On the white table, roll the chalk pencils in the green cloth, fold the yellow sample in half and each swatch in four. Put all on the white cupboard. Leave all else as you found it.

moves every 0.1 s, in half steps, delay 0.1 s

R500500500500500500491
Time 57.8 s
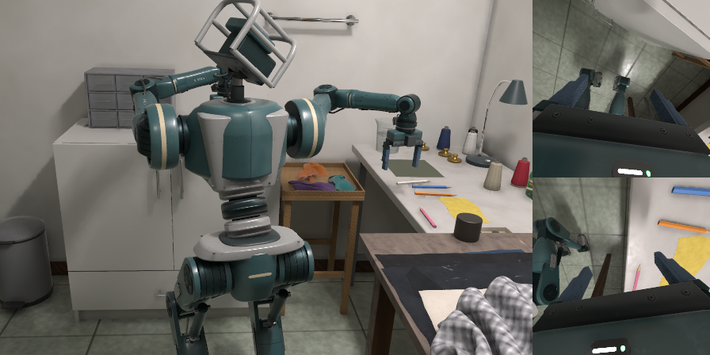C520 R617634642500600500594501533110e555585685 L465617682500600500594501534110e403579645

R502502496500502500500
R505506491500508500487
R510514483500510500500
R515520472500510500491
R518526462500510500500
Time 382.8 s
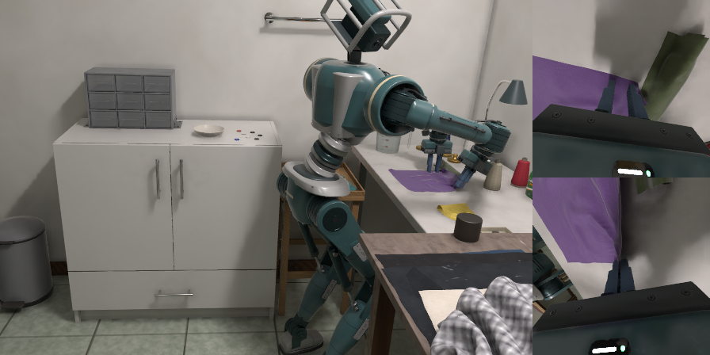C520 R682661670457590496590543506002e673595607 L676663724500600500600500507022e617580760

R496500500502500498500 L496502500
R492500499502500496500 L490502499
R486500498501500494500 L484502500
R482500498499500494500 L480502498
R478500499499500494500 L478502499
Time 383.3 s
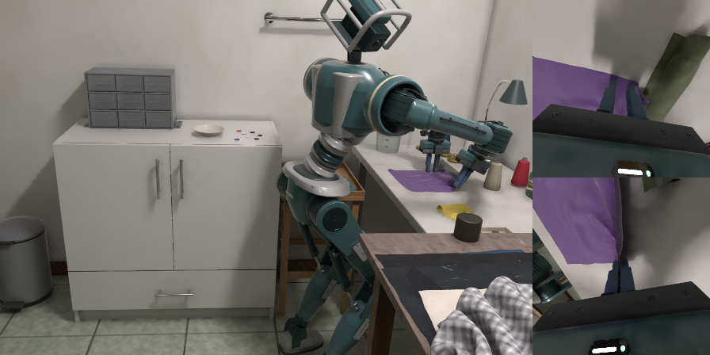C520 R680661670460592497591540507002e673595605 L674663724500600500600500507019e616580761

R478500499501500494500 L478502499
R484500498501500494500e503490488 L482502500500500500503
R490500499499500494500 L488500499500500500505
R494500501500500496500 L494494499
L500486500
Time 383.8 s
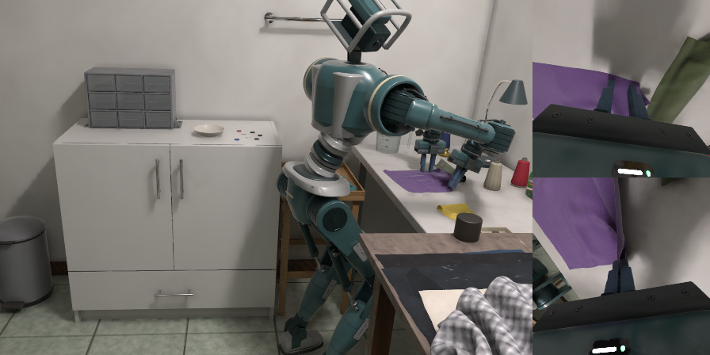C520 R676660670466594497594534507002e674593601 L669663723500600500600500507024e614579764

L502478500
L504476502
L510478501
L518482500500500500503
L526486501
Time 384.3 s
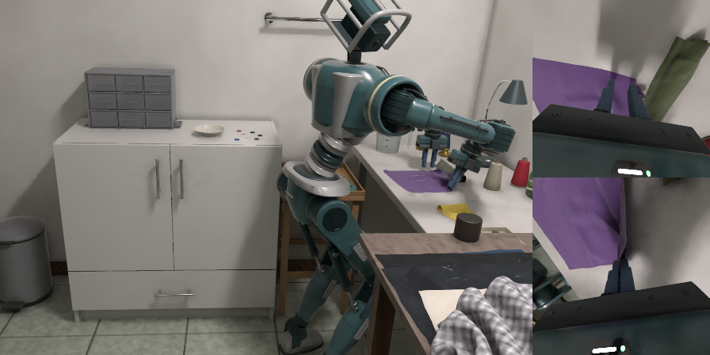C520 R675661670466594497594534507002e674593601 L671658723501600500600499507024e613577765

L532488502500500500503
L528490501
L520494500
L512496501
hold
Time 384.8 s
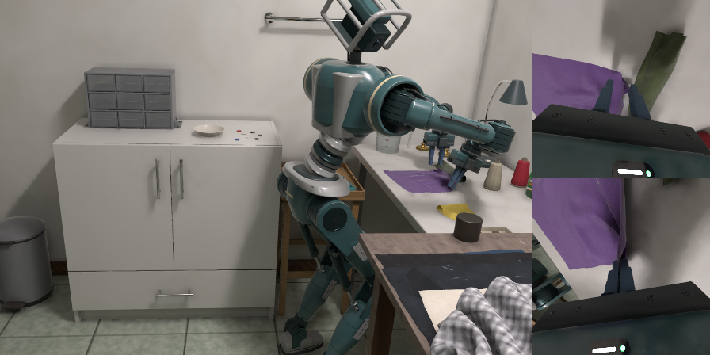C520 R675661670466594497594534507002e674593601 L677655724500600500600500507028e617576761

hold
hold
L504506500
L510514499
L512520499
L512524499
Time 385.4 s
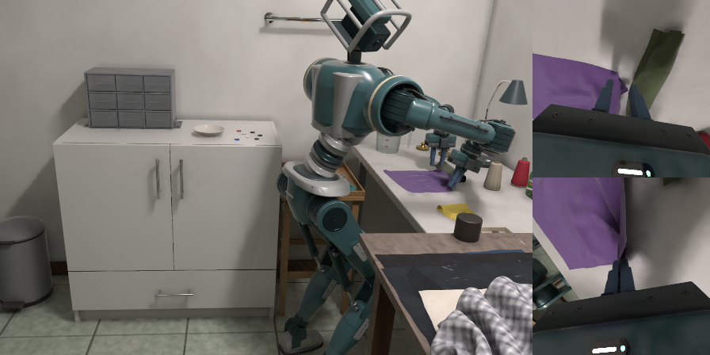C520 R675661670466594497594534507002e674593601 L679657723500600500600500507028e618577760

L508524499
L502520500
L500518500
L500514500
hold
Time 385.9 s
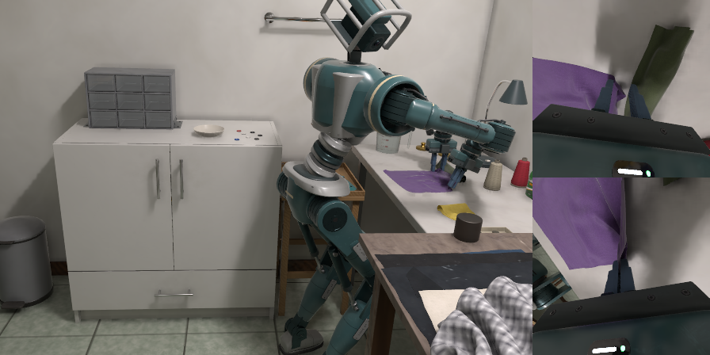C520 R675661670466594497594534507002e674593601 L680663723500600500600500507028e619581757

hold
L500500500
hold
L500500500500500500496
hold
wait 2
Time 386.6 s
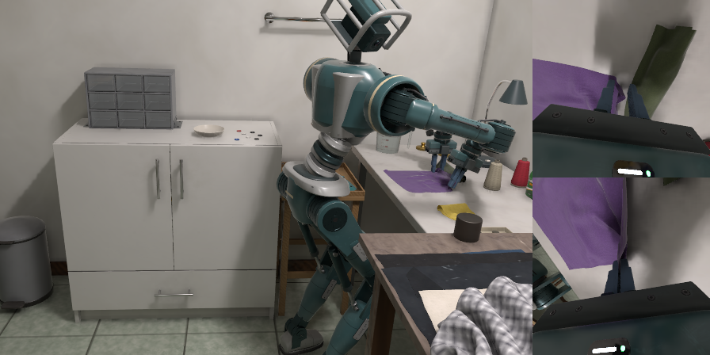C520 R675661670466594497594534507002e674593601 L680663723500600500600500507024e619582757

L500500500500500500494
hold
L500500500500500500493
hold
hold
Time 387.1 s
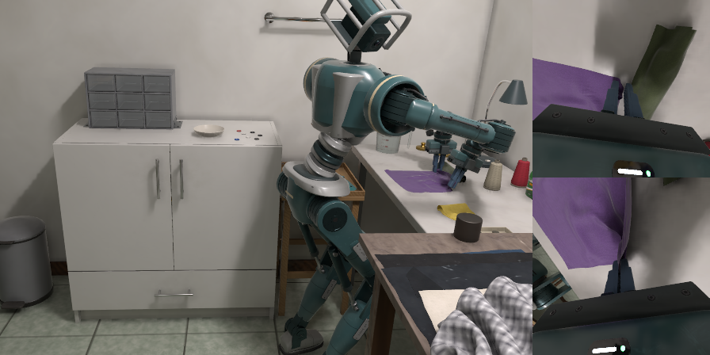C520 R675661670466594497594534507002e674593601 L680663723500600500600500507012e619582757

hold
L500500500500500500496
hold
L500500500500500500497
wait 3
R502496500502500496500 L498494500500500500497
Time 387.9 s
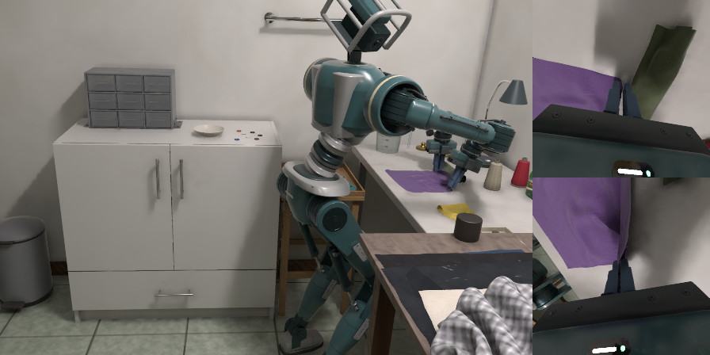C520 R675661670466594497594534507002e674593601 L680663723500600500600500507008e619582757

R502492500501500492500 L496488500
R502486500501500490500 L494480503500500500497
R502482500501500492500 L492474503
R502480502501500492500 L490470501
R502480502501500490500 L488470499
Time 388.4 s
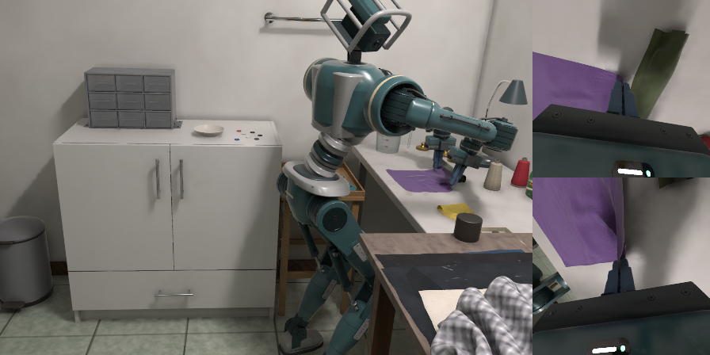C520 R676657670473596498596527507002e674591599 L679658724501600500600500507002e618579759

R500478500501500488500 L486468500
R496478498500500486500 L482468500500498498500
R490476497500500486500 L476466499
R486476498500500486500 L470468500502500498500
R484478498502500486500 L468470498
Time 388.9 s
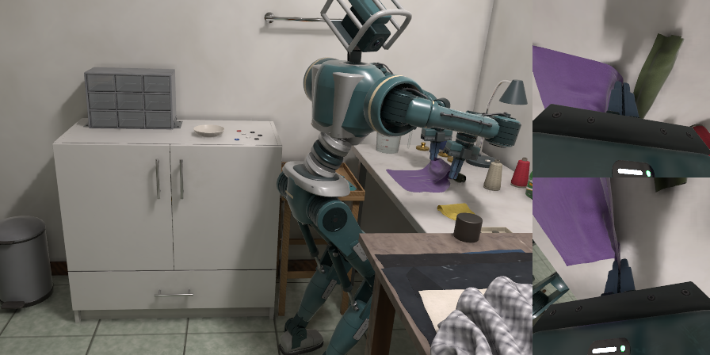C520 R675651669485599498599515507002e675587597 L673649724502600500600498508002e614574764

R481480496502500486500 L468476498500500498500e480476518
R479482496500500484500 L468480498499500494500
R477486497500500484500 L464484498499500492500
R473488497502500484500 L462488499501500492500
R471490497502500484500 L462490499501500492500
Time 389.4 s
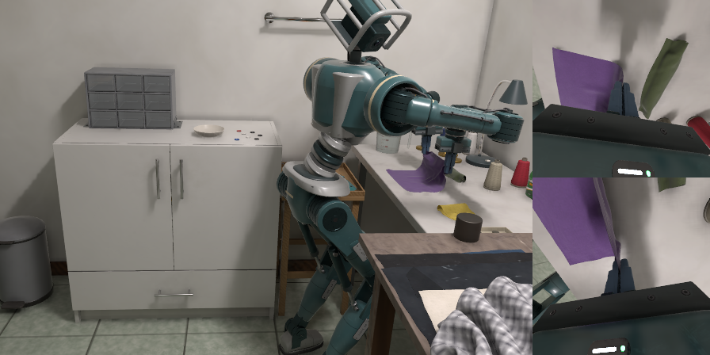C520 R669646669500600500600500507002e675584595 L664643723508600500599492508002e607568770

R470492498500500484500 L461492497501500492500
R470496498500500484500 L462496499499500492500
R470500498500500484500 L462500499501500490500
R469504496500500484500 L463506496501500488500
R469510496500500484500 L463512496501500488500
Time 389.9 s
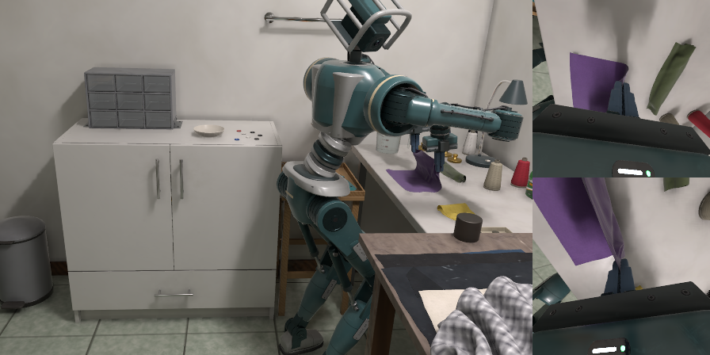C520 R661645668516599501598484507002e675583597 L653642722517599501598483507002e599566776

R468516498502500486500 L464518498501500488500
R470516498502500486500 L468518498500500486500
R473516497500500486500 L470520498500500486500
R475518497501500488500 L471520497501500490500
R475522497501500490500e499510524 L473522497501500492500e487512508
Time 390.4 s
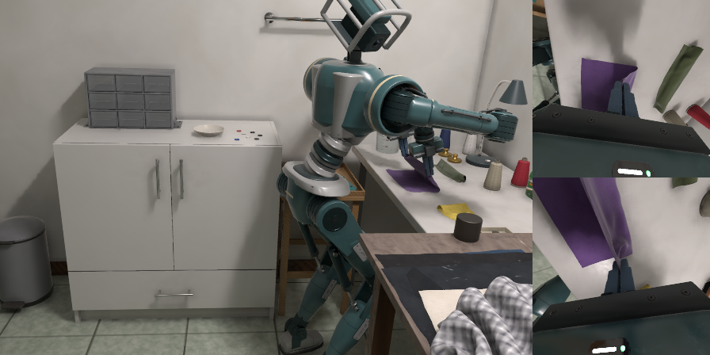C520 R652649667529596502595471507002e675585603 L644647722530595502595470507002e592570781

R477524497501500490500 L475524497501500492500e491512505
R480524498501500490500 L477526497501500490500
R480522498501500492500 L477526497501500490500
R483520496501500492500 L482522498501500490500
R488516497501500492500 L488516499501500492500
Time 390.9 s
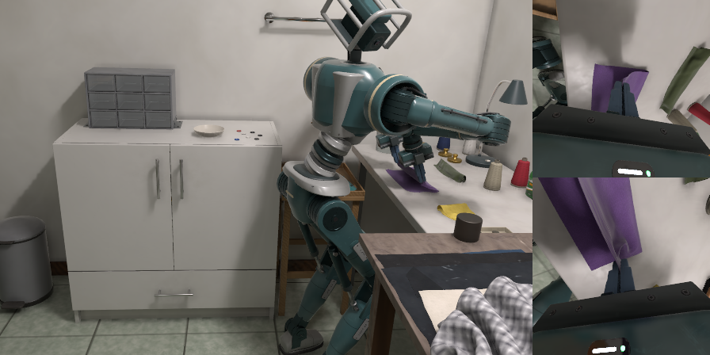C520 R646655667538593503592462506002e674590609 L638654721538592503592462507002e588575783

R494510499499500492500 L494512499501500492500
R498504500499500494500 L496506498
L498502500
R500500500
hold
hold
